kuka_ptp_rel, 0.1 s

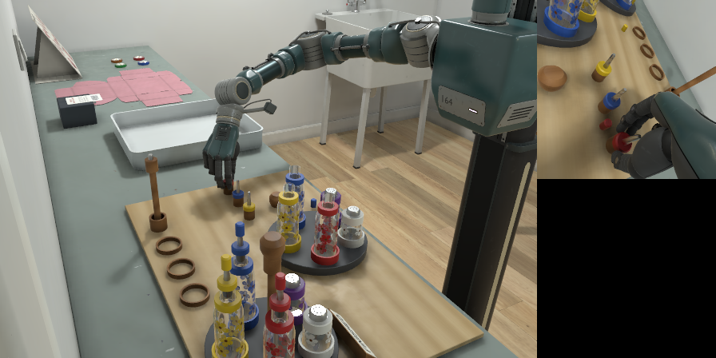R joints 60 67 -71 93 97 -49 -33, 546 -267 47, 0 0 -100, 65 76 0, 24, tips 15 26 125, 24 63 126, 7 66 126, -10 40 66, -22 40 59. Torso joints 625. Base. Camera 930 747 621, -39 -79 -47, -90 44 0

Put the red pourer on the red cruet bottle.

GRIP(7.9)
SET_thumb({thumb_x -0.1, thumb_y -4.3, thumb_z -0.9})
SET_index({index_x 0.2, index_y 4.0, index_z -0.7})
SET_middle({middle_x 0.0, middle_y -3.0, middle_z 0.0})
